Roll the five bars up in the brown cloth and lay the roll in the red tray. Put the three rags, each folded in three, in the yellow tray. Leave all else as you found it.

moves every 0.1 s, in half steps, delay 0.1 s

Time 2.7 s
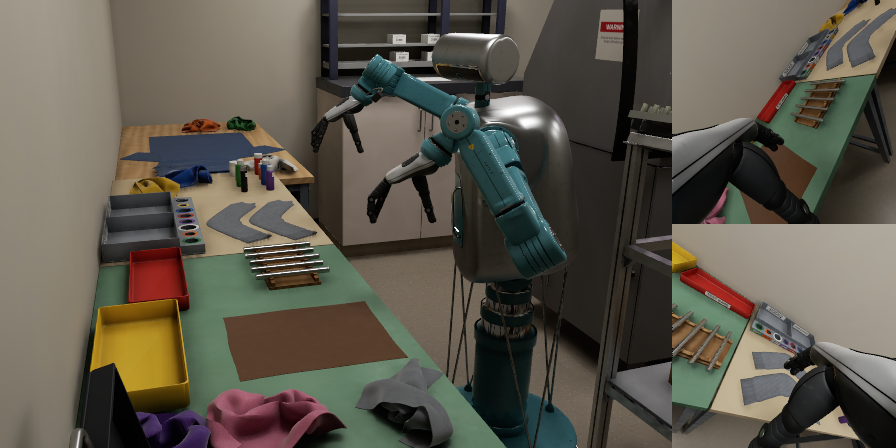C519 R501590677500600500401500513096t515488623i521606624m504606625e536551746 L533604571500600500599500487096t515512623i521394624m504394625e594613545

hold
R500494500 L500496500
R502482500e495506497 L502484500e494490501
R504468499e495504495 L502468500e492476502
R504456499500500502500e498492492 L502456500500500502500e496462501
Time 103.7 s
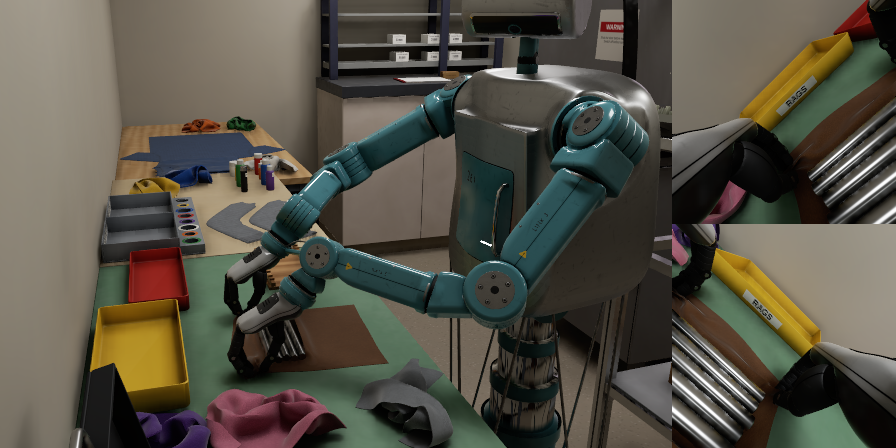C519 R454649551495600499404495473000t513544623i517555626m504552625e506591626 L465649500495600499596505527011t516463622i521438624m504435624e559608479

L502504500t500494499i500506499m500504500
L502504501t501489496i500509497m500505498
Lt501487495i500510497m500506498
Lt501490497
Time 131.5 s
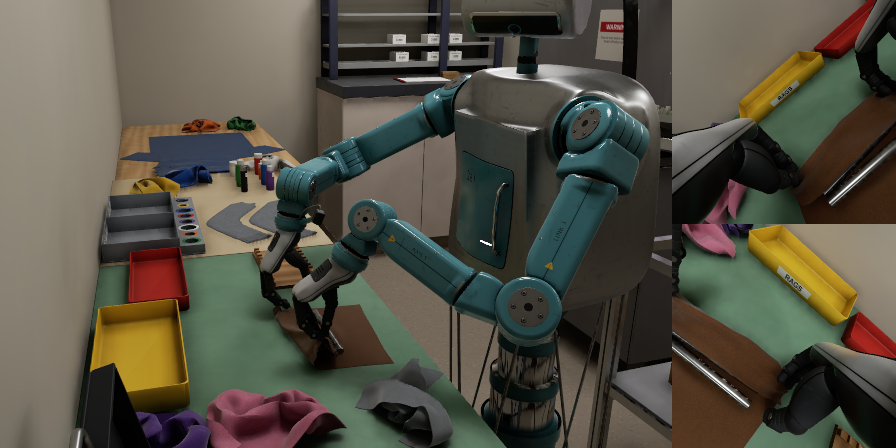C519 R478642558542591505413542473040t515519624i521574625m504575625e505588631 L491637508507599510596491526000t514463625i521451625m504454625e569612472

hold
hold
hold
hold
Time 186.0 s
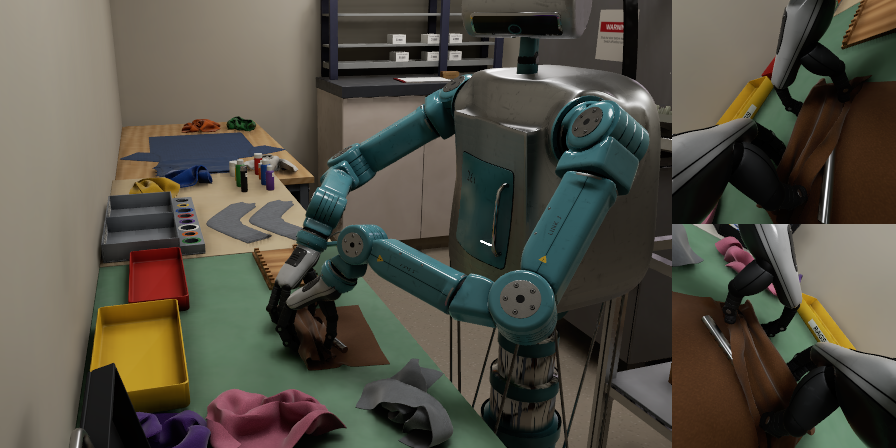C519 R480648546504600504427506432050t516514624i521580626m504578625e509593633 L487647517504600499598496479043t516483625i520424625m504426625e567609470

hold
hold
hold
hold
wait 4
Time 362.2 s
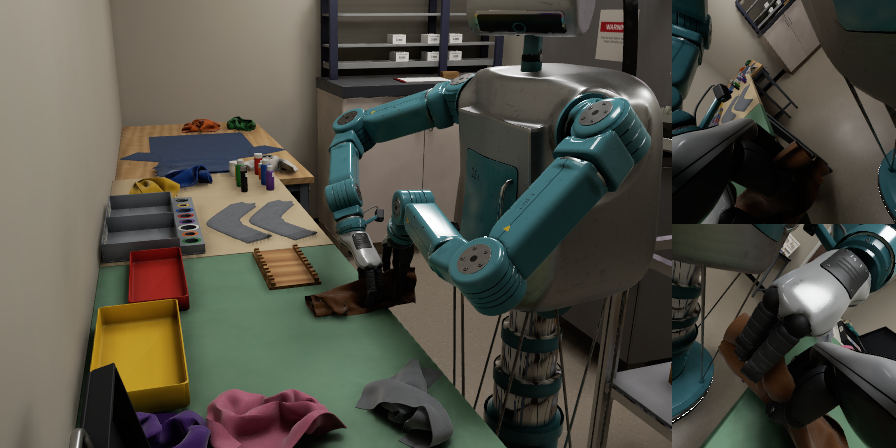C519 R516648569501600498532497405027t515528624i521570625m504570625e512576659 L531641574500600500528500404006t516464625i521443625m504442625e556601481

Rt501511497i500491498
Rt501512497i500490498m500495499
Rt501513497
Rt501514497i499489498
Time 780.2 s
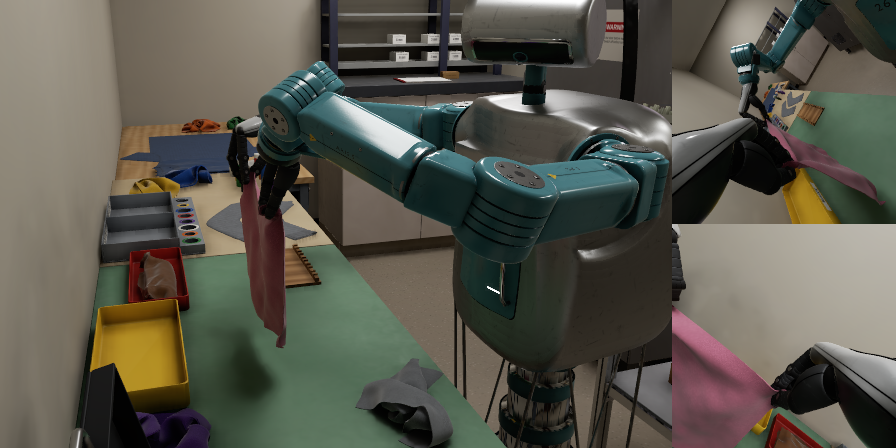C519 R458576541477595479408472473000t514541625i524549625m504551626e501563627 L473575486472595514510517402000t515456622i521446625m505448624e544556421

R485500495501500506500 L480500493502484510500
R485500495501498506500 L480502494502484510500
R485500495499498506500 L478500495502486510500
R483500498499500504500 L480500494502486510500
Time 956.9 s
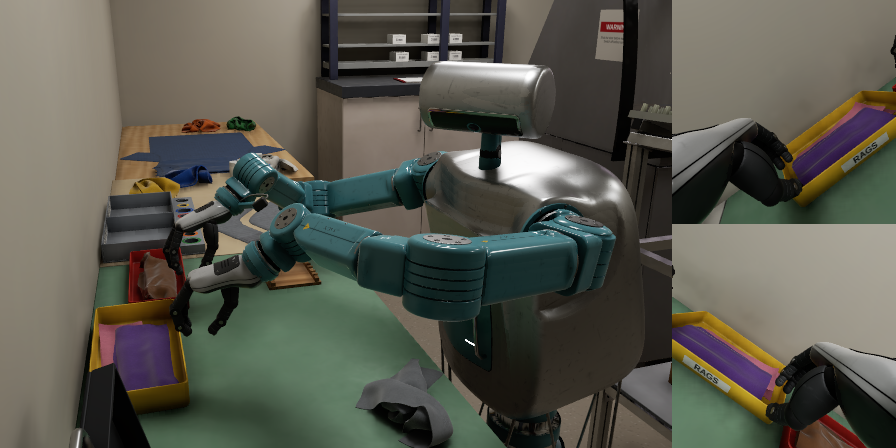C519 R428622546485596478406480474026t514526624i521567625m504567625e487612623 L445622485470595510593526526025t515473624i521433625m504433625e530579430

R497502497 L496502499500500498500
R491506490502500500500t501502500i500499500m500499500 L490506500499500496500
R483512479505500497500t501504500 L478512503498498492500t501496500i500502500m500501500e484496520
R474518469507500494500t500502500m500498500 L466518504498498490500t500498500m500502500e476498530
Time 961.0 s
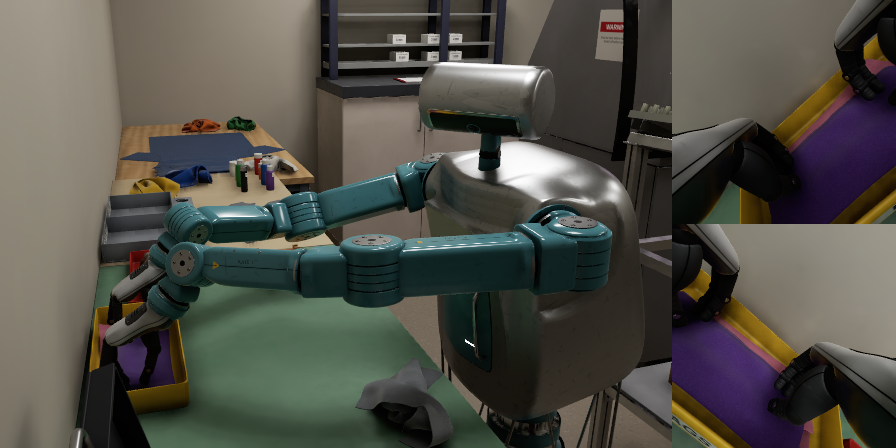C519 R407646524500600496404499473014t515532624i521561625m504561625e481609585 L416646485497600503596502527015t515468624i521438625m504438625e511593470

R500488502 L500490500
R500482502 L502484500
R503476505 L506476499
R507470511e496484517 L510470500
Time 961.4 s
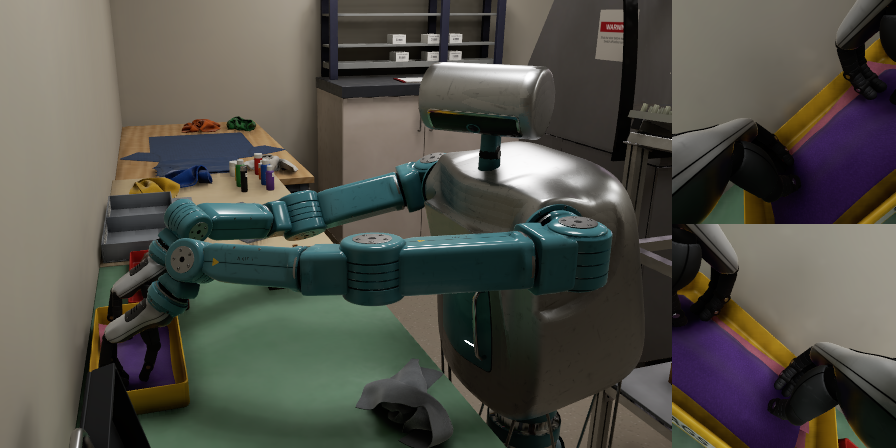C519 R407644525500600496404499473014t515532624i521561625m504561625e480608585 L417644485497600503596502527015t515468624i521438625m504438625e511592469

R509462520 L518462498
R513456528 L526456498
R518456531 L530454497
R516456531 L528454495
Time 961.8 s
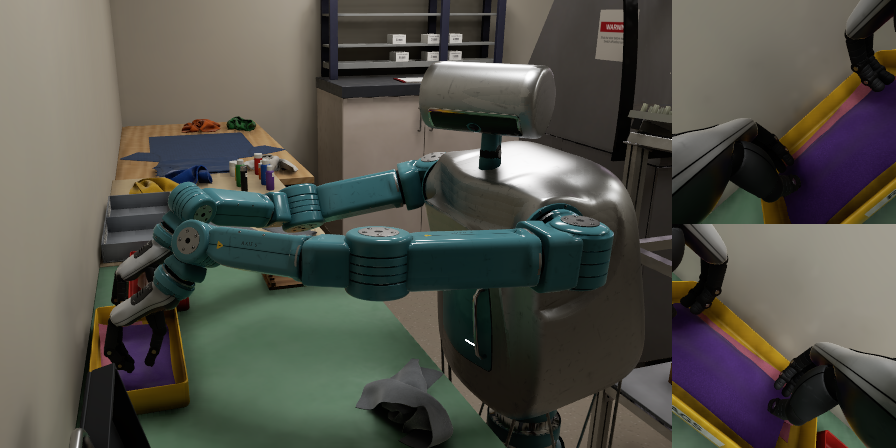C519 R409636529499600496404498473014t515532624i521561625m504561625e480605591 L420636485497600503596502527015t515468624i521438625m504438625e513587461

R509470520 L518470498
hold
R500500500
L500500500
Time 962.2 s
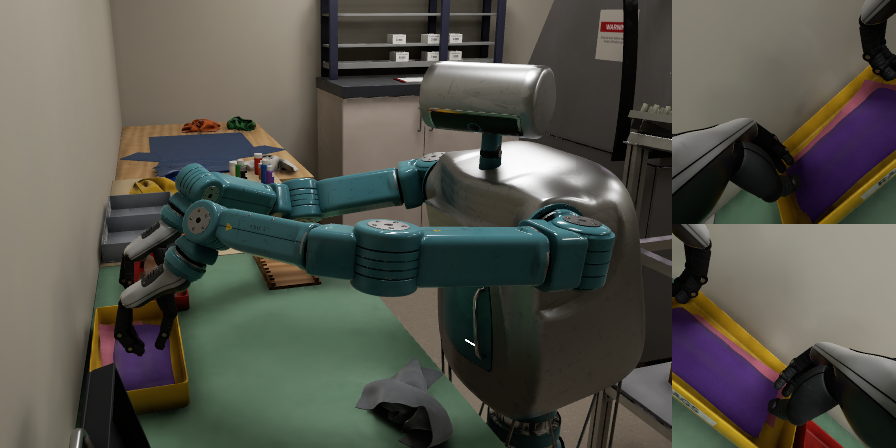C519 R411630533499600496404498473014t515532624i521561625m504561625e479604595 L424630484497600503596502527015t515468624i521438625m504438625e515583456

hold
R502500500
R506500499498498500500 L503498497500502502500
R514496497499494502500t500499500i500501500m500502500 L511494493500504502500t500501500i500499500m500499500
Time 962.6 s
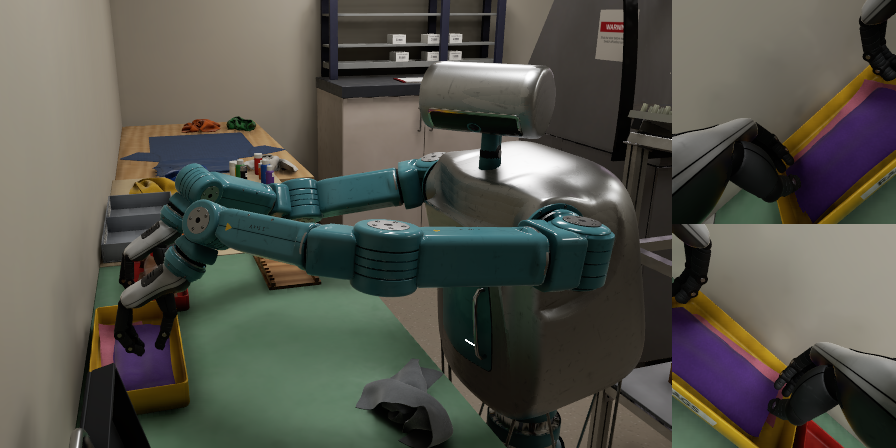C519 R411630533500600496404499473014t515532624i521561625m504561625e479604595 L424630484497600503596502527015t515468624i521438625m504438625e515583456

R529490493497486505500 L523488486499508504500
R547486491496478509500t500498500i500502500 L536480479498512509500t500502500i500498500m500498500
R561486487496472511500 L547476474496516511500
R567482486495468512500t500498500i500502500m500502500 L553474473497518513500t500502500i500498500m500498500
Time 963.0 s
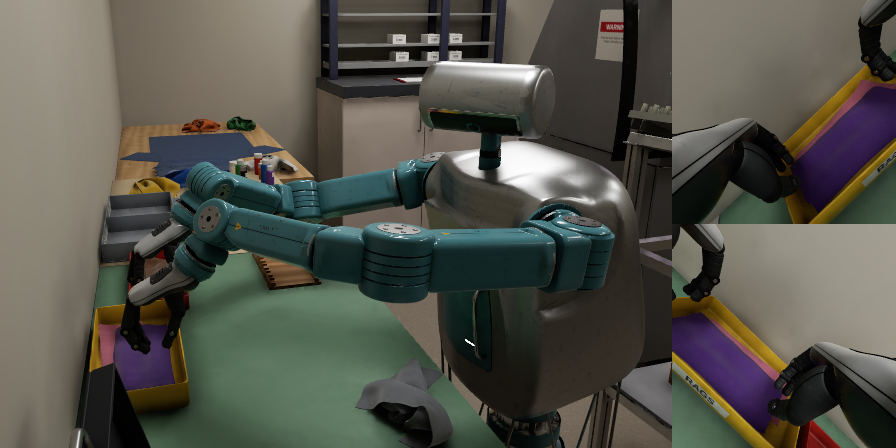C519 R417628531496600494407494464016t515531624i521562625m504563625e480607601 L429627482493600502598506521017t515469624i521437625m504437625e518582447

R569482486494468510500 L555474470499520513500
R569482486494468510500t500498500i500502500m500502500 L555472470498520511500i500498500m500498500
R567482486495468512500e509506537 L553472471496518511500t500501500i500499500m500499500
R567484486494468510500t500498500i500502500m500501500 L553474471496518511500t500502500i500499500m500499500
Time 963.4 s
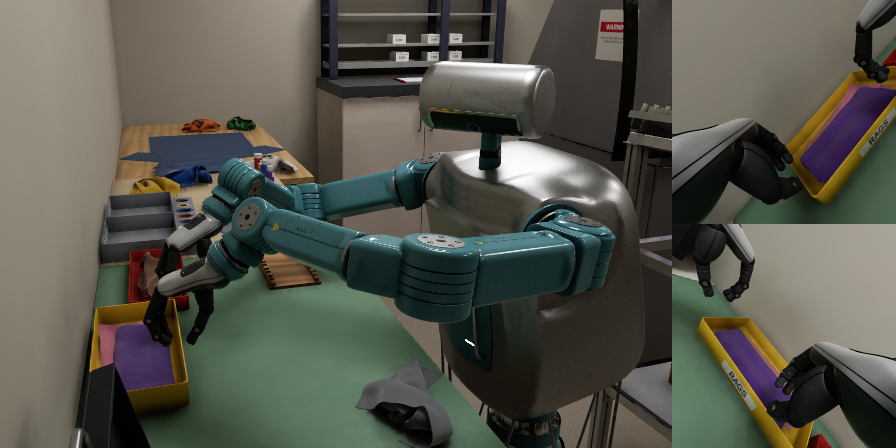C519 R432624528489599488419484444020t515529624i521564625m504565625e482610609 L440621475484599502598516507021t515471624i521435625m504435625e529580430

R567484486494468510500 L553476471498520511500
R564486485494468510500 L554478468498522509500t500501500
R558494484495470505500 L558486468497526505500
R551500482497472503500 L560492467498530500500e568498457
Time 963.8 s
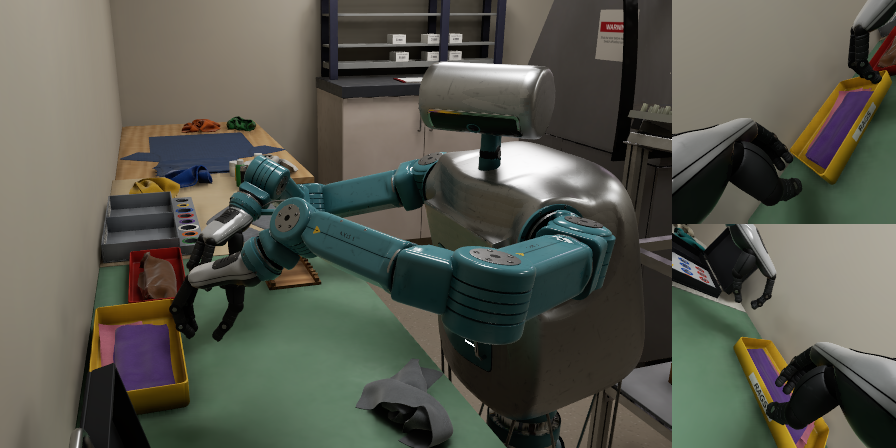C519 R446621525484597481436475427023t515528624i521566625m504566625e484612616 L451616469475597502597525492023t515473624i521434625m504434625e542580418

R548506478496472501500 L560498465500532498500
R548510478498474500500 L561498465499534496500
R546510479498474500500 L561500465499536496500
R546508479498474499500 L562500467499536496500
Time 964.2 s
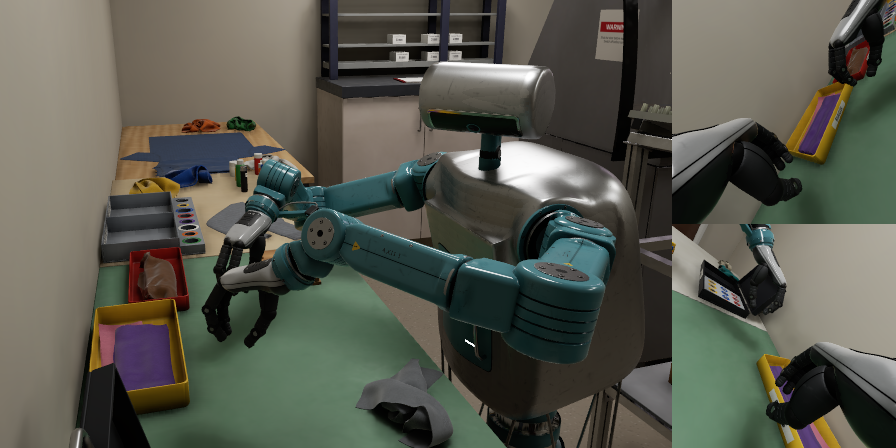C519 R457621520487596476453472416023t515528624i521566625m504566625e485614617 L465615462476597506592524470023t515473624i521434625m504434625e557581409

R546508479496474499500 L562500467499534496500
R546508479496474501500 L561500465499534496500
R548510478496474501500 L561502465499536496500
R548510476498474500500 L560502465499536494500
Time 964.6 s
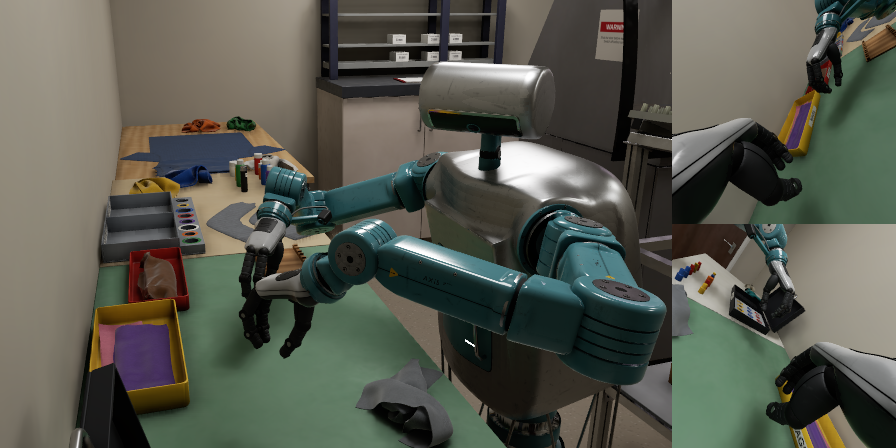C519 R467623516491595471470470410023t515528624i521566625m504566625e486617616 L478614455480597511582523447023t515473624i521434625m504434625e570584404

R546508477498474500500 L560502465499536494500
R544508479498474500500 L562500467499536496500
R546508479496474501500 L562500467499536496500
R546508479496474499500 L560500465497534497500
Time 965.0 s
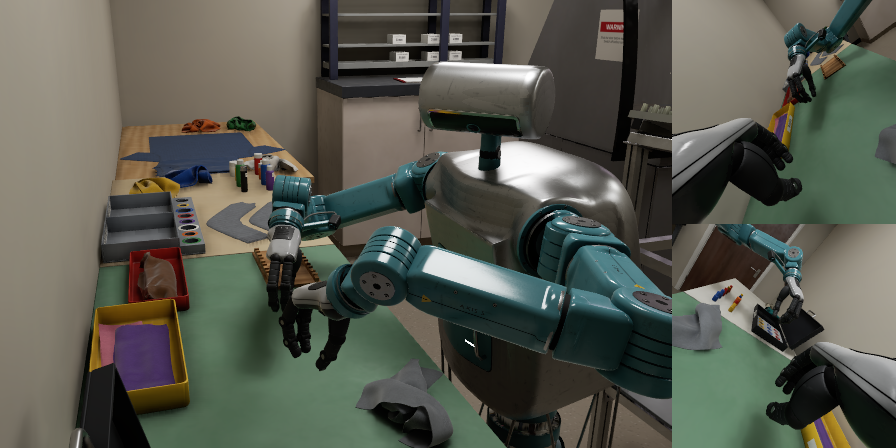C519 R477625511497595468488468406024t515528624i521566625m504566625e486619613 L492615448485598514565520427023t515473624i521434625m504434625e580587403

R542510480498476499500 L556500468497532497500
R539508480498478500500 L551502471499528494500
R526504488498486500500 L535500481499520496500
R513502495498492500500 L518500489499512496500
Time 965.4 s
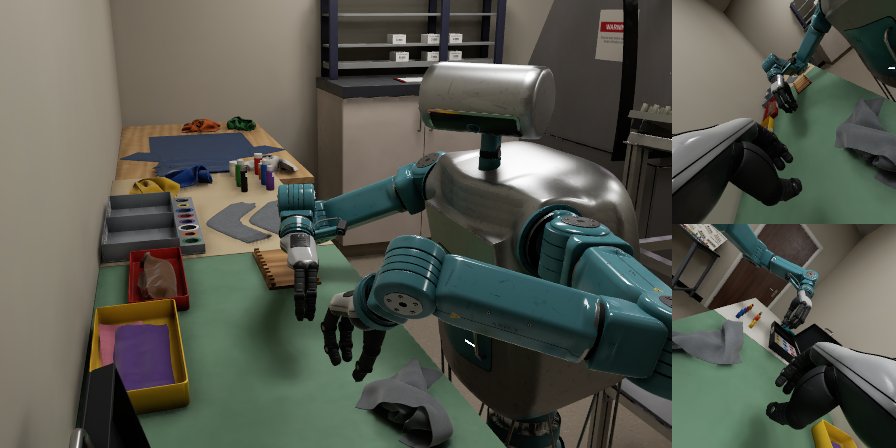C519 R487627506502594466505466406024t515528624i521566625m504566625e486621609 L504615441490598515547518414023t515473624i521434625m504434625e585588402

R506502499 L507502496
hold
L500500500500500500500
hold
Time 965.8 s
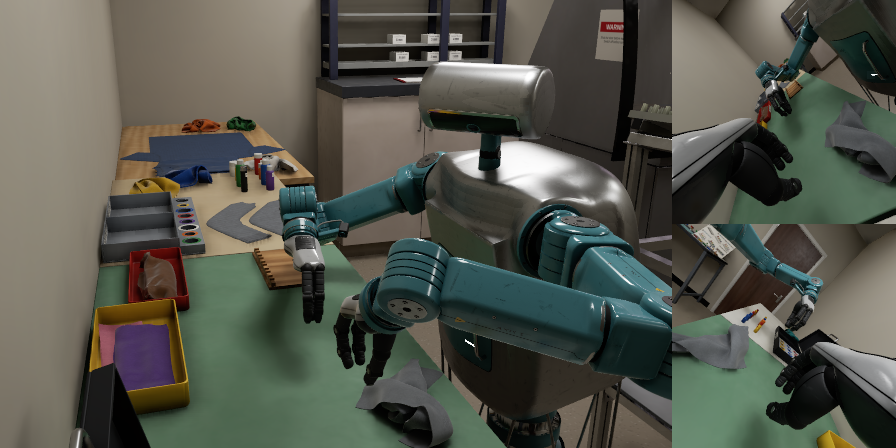C519 R489627505503594465509465407024t515528624i521566625m504566625e486622609 L507615440492598516542517411023t515473624i521434625m504434625e586588402

L500500500
L500502500501498498500
L502504500501498494500
L504506499501494485500
L506508499503490479500
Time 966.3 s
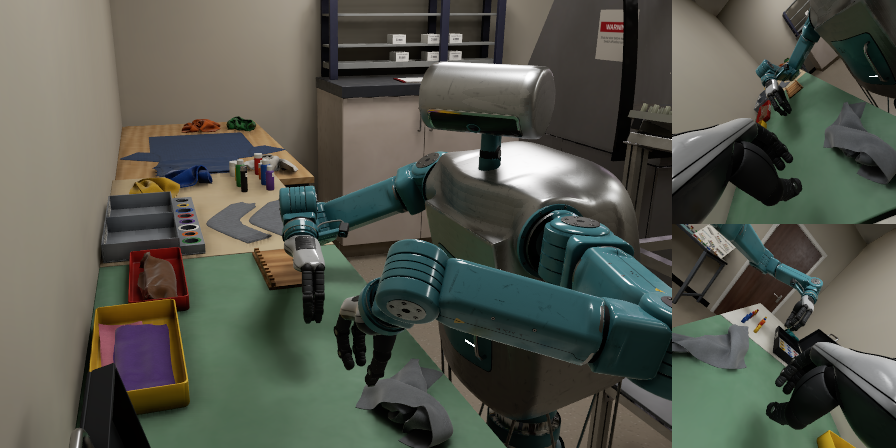C519 R489627505503594466509465407024t515528624i521566625m504566625e486622609 L507615440496599516544516412023t515473624i521434625m504434625e586588402

L508512500504486472500e490492500
L508514500503486470500
R500500500 L508512500503486470500
L510514500503484468500
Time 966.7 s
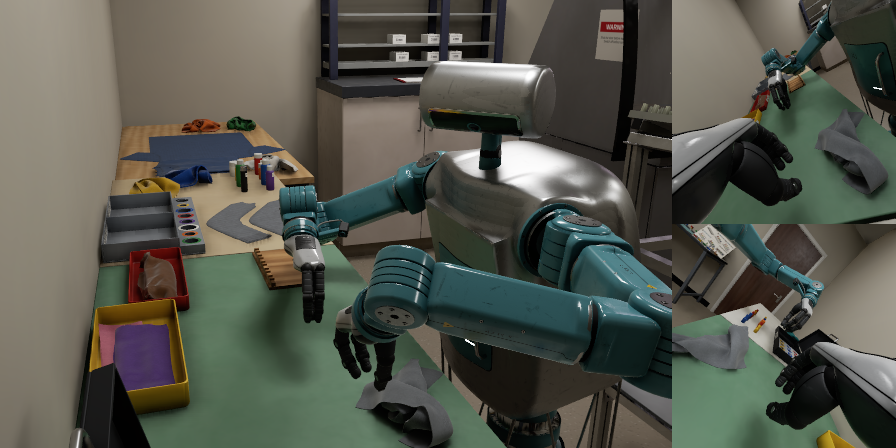C519 R489627505503594465509465407024t515528624i521566625m504566625e486621609 L509618440514597519555508417023t515473624i521434625m504434625e583587402

L510514500503484468500
L508514500503486468500
L510516500503486470500
L510516498503486470500
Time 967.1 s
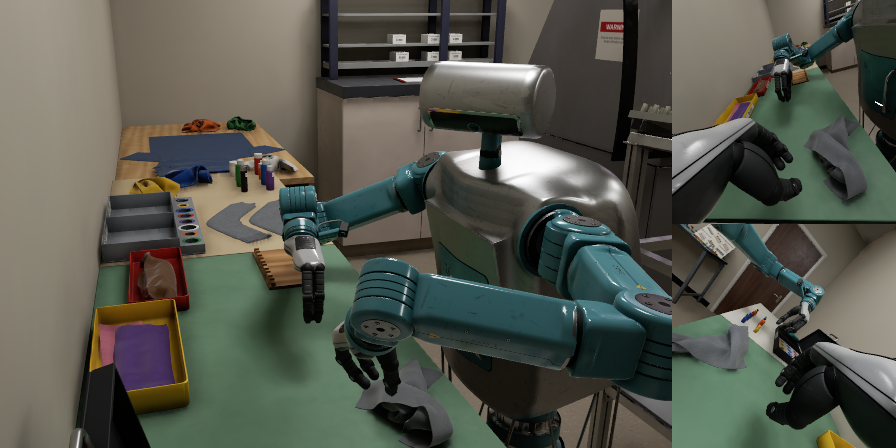C519 R489627505503594466509465407024t515528624i521566625m504566625e486621609 L512620440534591524565496424023t515473624i521434625m504434625e580587403

L510516498503486468500
L510516500503484468500
L510516500503484470500
L512520499503486470500
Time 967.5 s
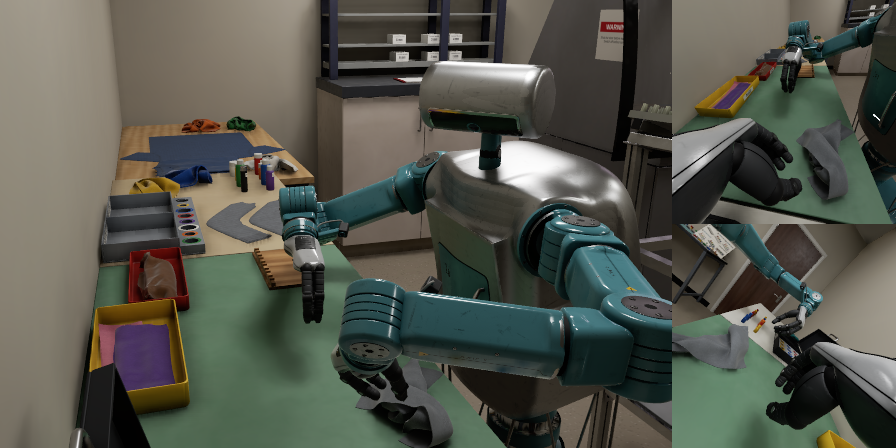C519 R489627505503594466509465407024t515528624i521566625m504566625e486621609 L515624440550581531571482432023t515473624i521434625m504434625e577588403

L513526501505486468500
L515530503505484468500
L517534504503484470500
L519536504503486470500
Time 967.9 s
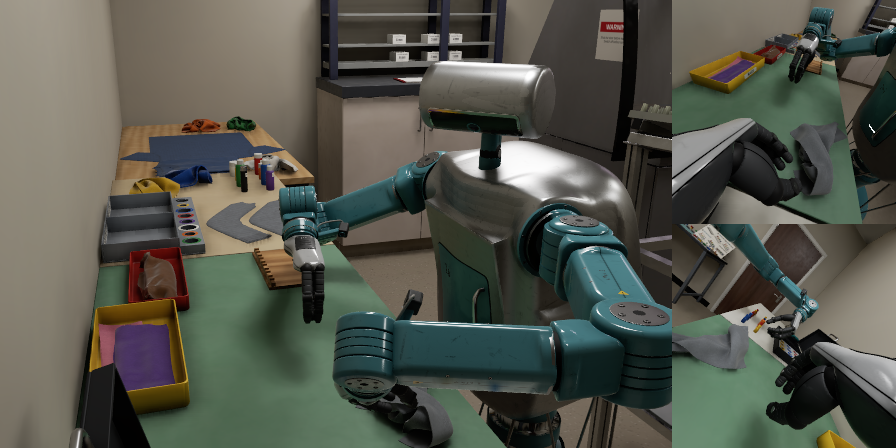C519 R489627505503594466509465407024t515528624i521566625m504566625e486621609 L519629440564566540572467439023t515473624i521434625m504434625e575590403

L517534502502488473500t500496500i500502500m500501500e498504500
L515530503502488475500t500499500i500501500e500502500
L511520502502492483500
L506512501502496491500i500499500
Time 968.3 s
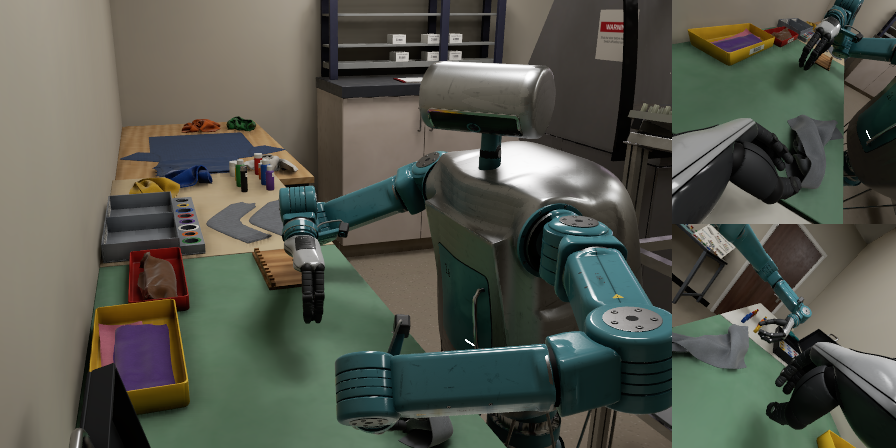C519 R489627505503594466509465407024t515528624i521566625m504566625e486622609 L523635441571552547570454445020t515471624i521435625m504435625e575591403

hold
Lm500499500
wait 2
L500502502498498499500
L505504503495496495500
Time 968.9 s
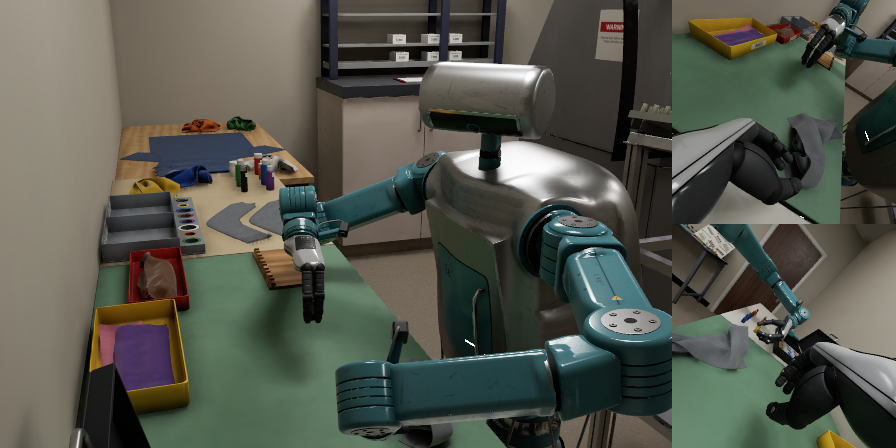C519 R489627505503594466509465407024t515528624i521566625m504566625e486622609 L523636441572550548569453445022t515471624i521435625m504434625e575592403

L510508506488492493500m500501500
L514512509483490490500
L517514512483490490500
L517514512485490489500
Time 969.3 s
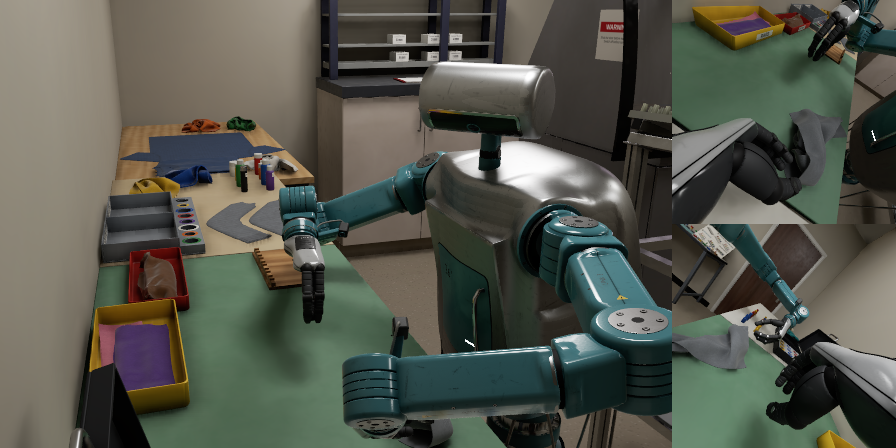C519 R489627505503594466509465407024t515528624i521566625m504566625e486622609 L525638443572550548569445453022t515471624i521435625m504435625e577592403

L517512510490492492500
L514510509493496498500
L513510509498498499500
L513508509
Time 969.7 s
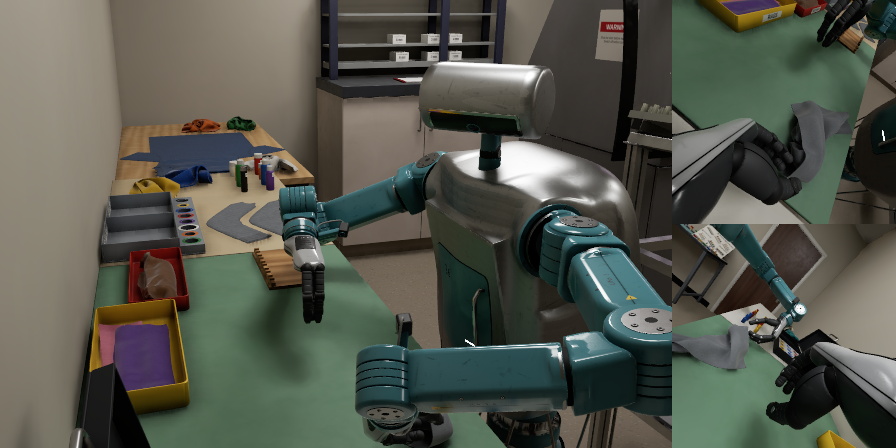C519 R489627505503594466509465407024t515528624i521566625m504566625e486622609 L529640445572550547568438461021t515471624i521435625m504435625e581591403

L512508507
L510506508
L511506510
L511506510
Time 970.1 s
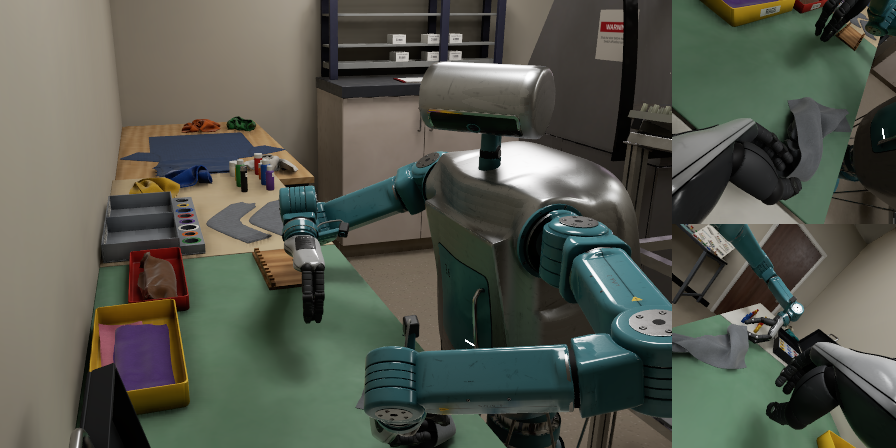C519 R489627505503594466509465407024t515528624i521566625m504566625e486622609 L531642447572550548568438462021t515471624i521435625m504435625e583592402

L512504507
L510504508
L511504510
L511502510
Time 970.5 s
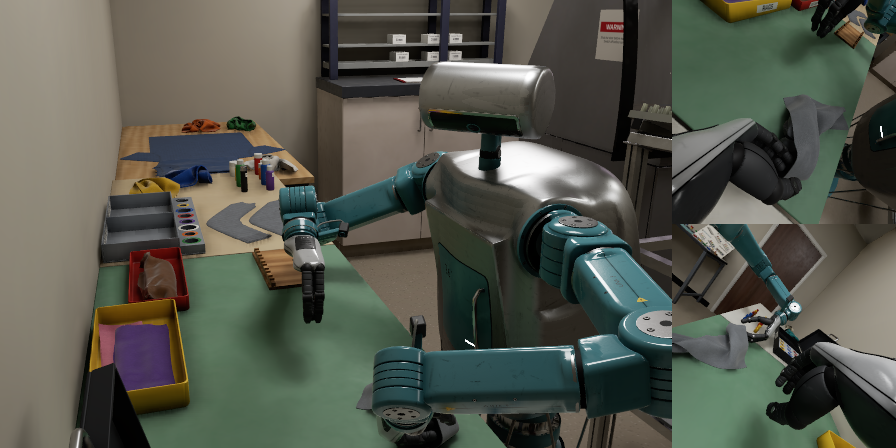C519 R489627505503594466509465407024t515528624i521566625m504566625e486622609 L534643449572550548568438462021t515471624i521435625m504435625e585592402

hold
hold
L500500500
hold
hold
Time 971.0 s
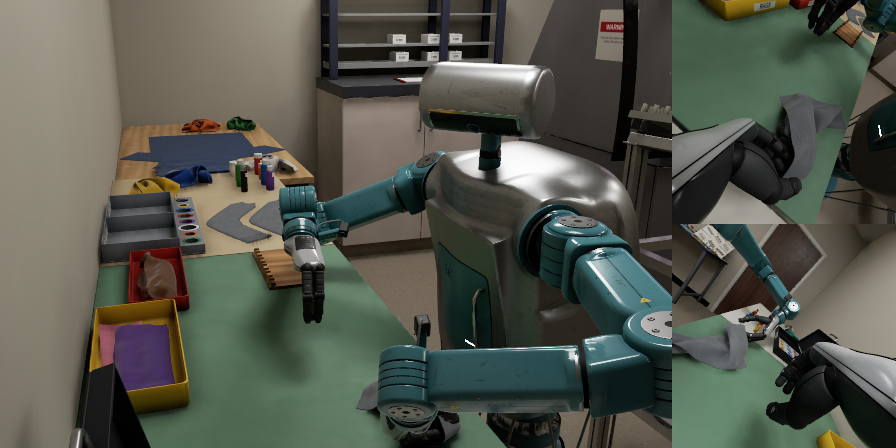C519 R489627505503594466509465407024t515528624i521566625m504566625e486622609 L535643450572550548568438462021t515471624i521435625m504435625e586592402

hold
L502500501
L507500502
L509500504
L510500506
L510500506
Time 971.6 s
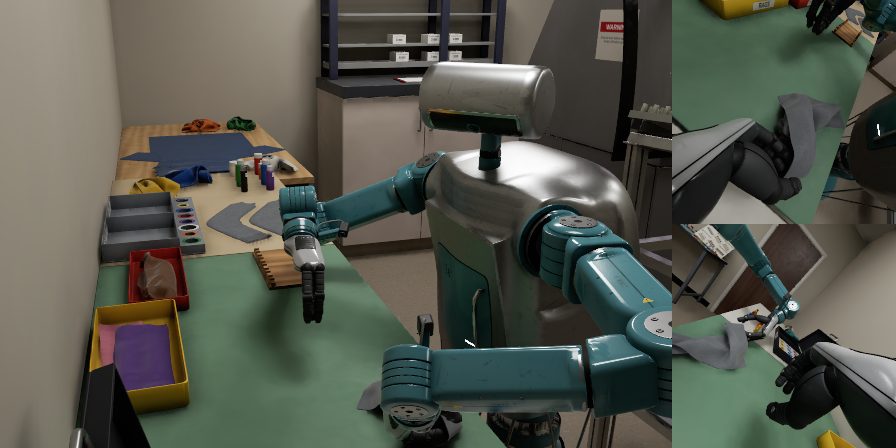C519 R489627505503594466509465407024t515528624i521566625m504566625e486622609 L536643451572550548568438461021t515471624i521435625m504435625e587592402

hold
L504500501
hold
hold
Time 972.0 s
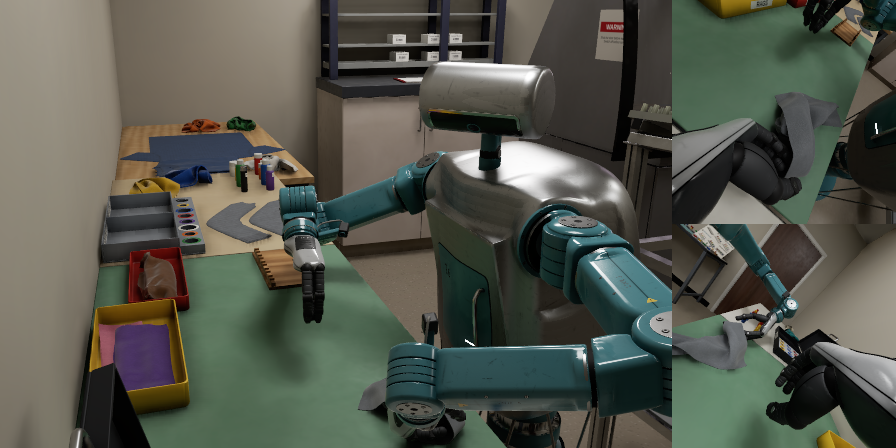C519 R489627505503594466509465407024t515528624i521566625m504566625e486622609 L538643451572550548568438461021t515471624i521435625m504435625e588592402

hold
Lt500496500i500505500m500505500
hold
Li500505500m500505500
Lt500497500i500505500m500505500
Lt500497500i500505500m500505500
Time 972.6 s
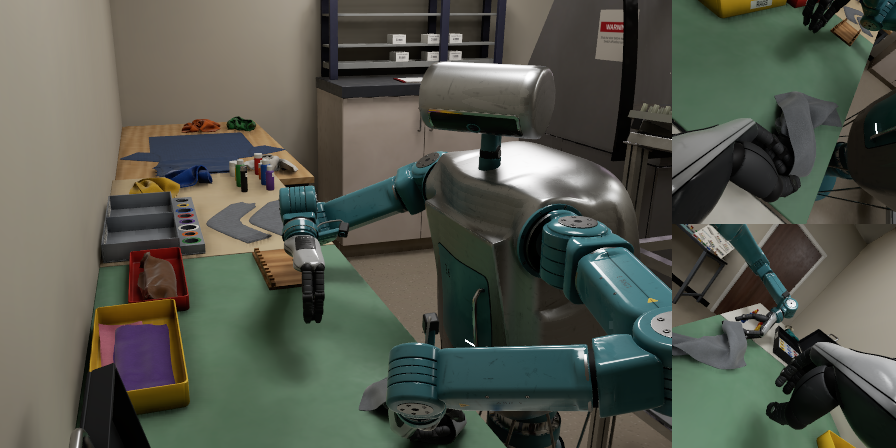C519 R489627505503594466509465407024t515528624i521566625m504566625e486622609 L538643451572550548568438461013t515468624i521439625m504440625e588592402

Lt500497500i500505500m500505500
Lt500496500i500505500m500505500
Lt500496500i500505500m500505500
Lt500496500i500506500m500505500
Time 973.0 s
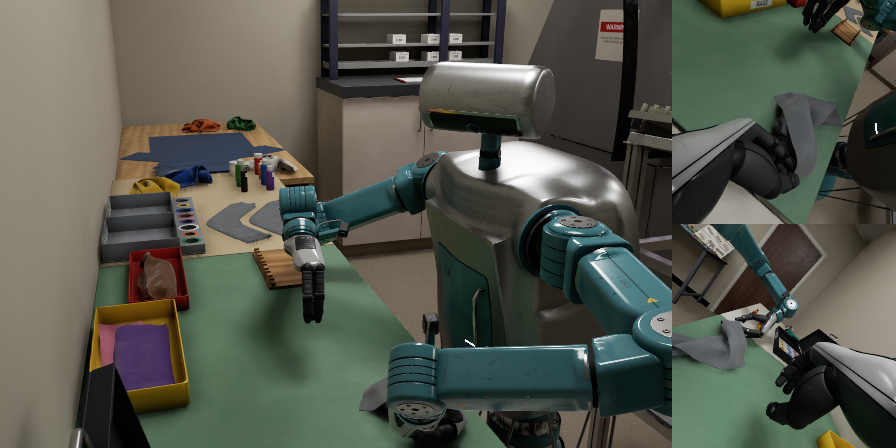C519 R489627505503594466509465407024t515528624i521566625m504566625e486622609 L538643451572550548568438461004t515464624i521445626m504446625e588592402

Lt500496500i500506499m500505500
Lt500496500i500506499m500505500
Lt500495500
Lt500494500
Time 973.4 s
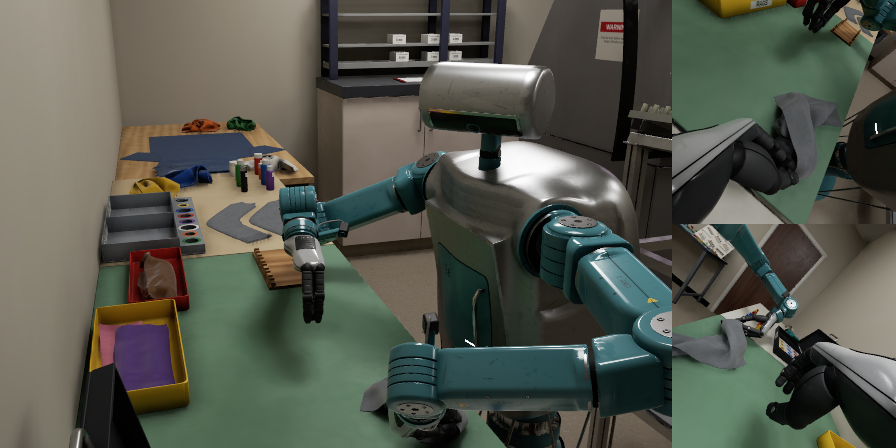C519 R489627505503594466509465407024t515528624i521566625m504566625e486622609 L538643451572550548568438461000t515462625i522449626m504452626e588592402

Lt500494498i499505498m500502499
Lt501486495i498509496m500504498
Lt503479491i498513494m501506496
Lt504477491i498513494m501506496
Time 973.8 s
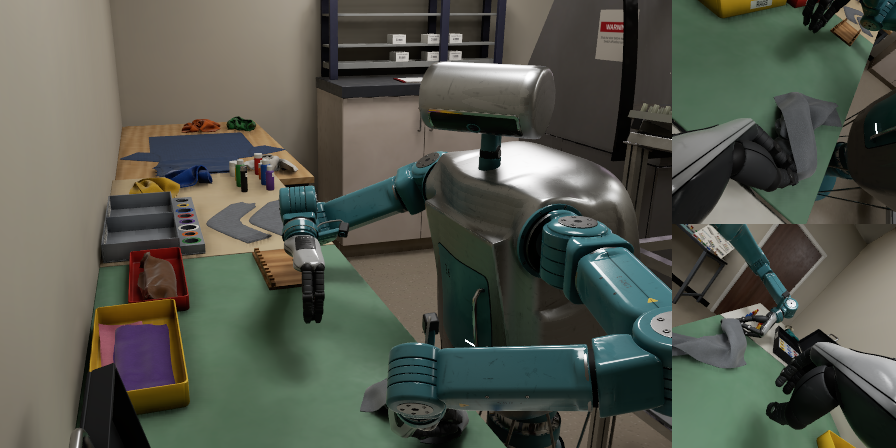C519 R489627505503594466509465407024t515528624i521566625m504566625e486622609 L538643451572550548568438461000t514461625i521453624m504454625e588592402

hold
Li497508496
Li498509496
hold
Li499510495
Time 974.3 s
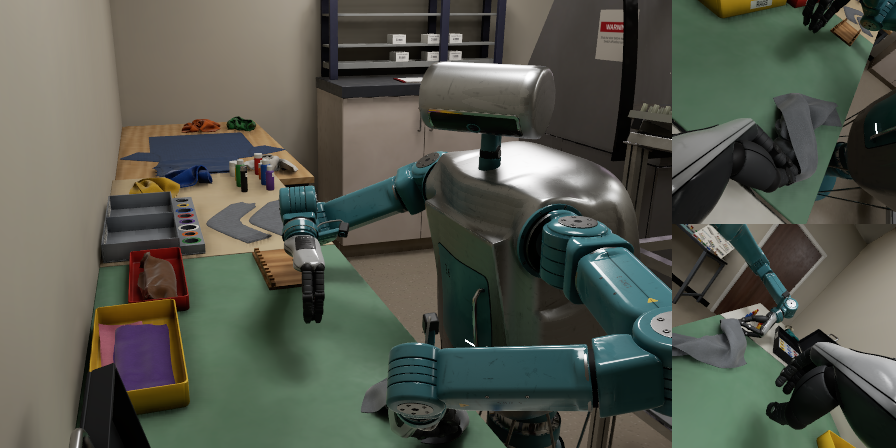C519 R489627505503594466509465407024t515528624i521566625m504566625e486622609 L538643451572550548568438461000t512459624i520456623m504453625e588592402

hold
hold
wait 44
L498498500
L498496499
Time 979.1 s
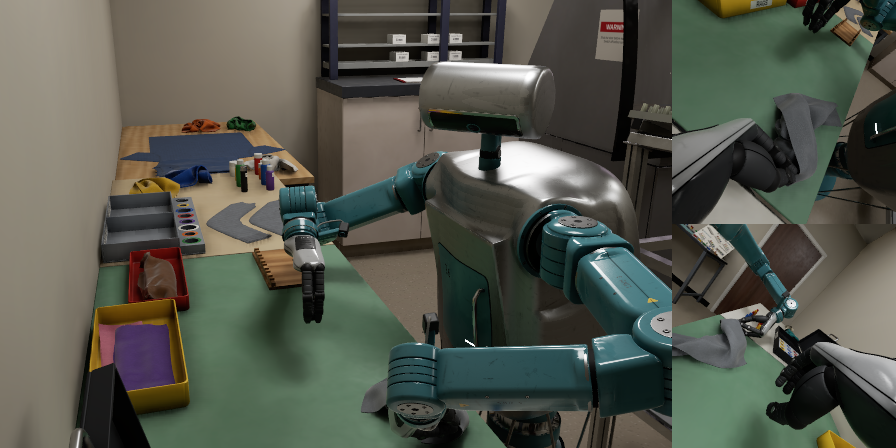C519 R489627505503594466509465407024t515528624i521566625m504566625e486622609 L538643451572550548568438461000t512459624i519455624m504453625e588592402

L495492497
L493488498
L489484498
L489482496
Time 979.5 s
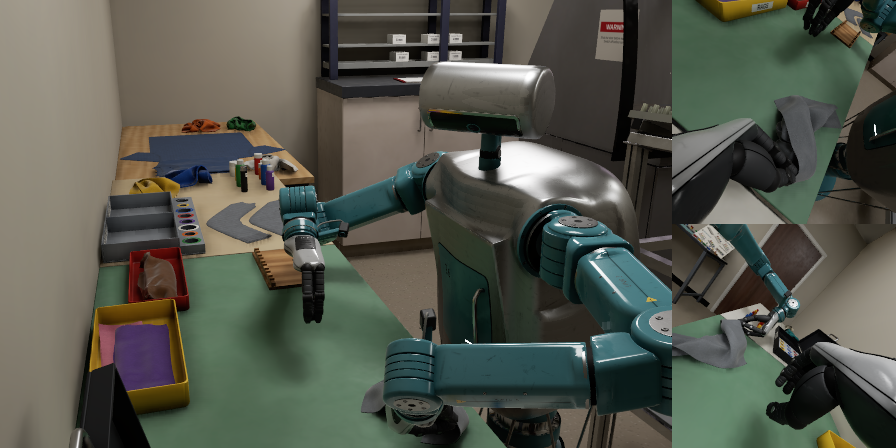C519 R489627505503594466509465407024t515528624i521566625m504566625e486622609 L537641451572550548568438462000t512459624i519455624m504453625e588592402

L489482496
L489482496
L487480499
L485478499
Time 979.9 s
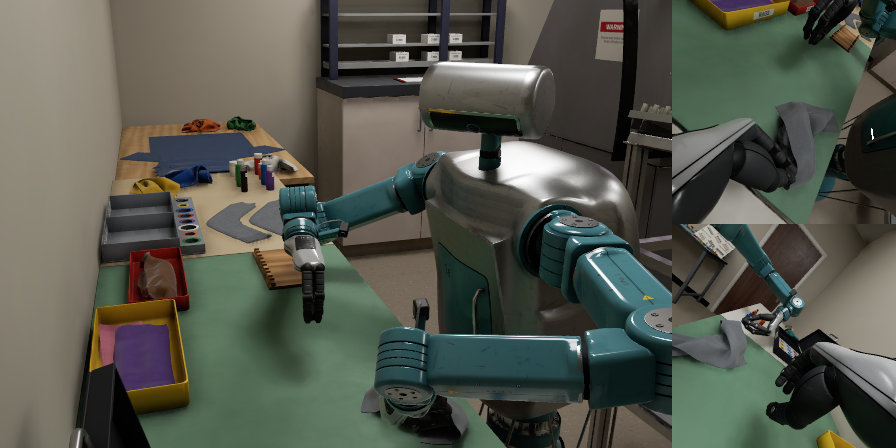C519 R489627505503594466509465407024t515528624i521566625m504566625e486622609 L534637450572550548568438462000t512459624i519455624m504453625e586591402

L484478500t504495498i501498500m500498499
L484478500t503497499i502497501m500497500
L485480499t503498499i502497501m500497500
L489482498t502497499m500499500
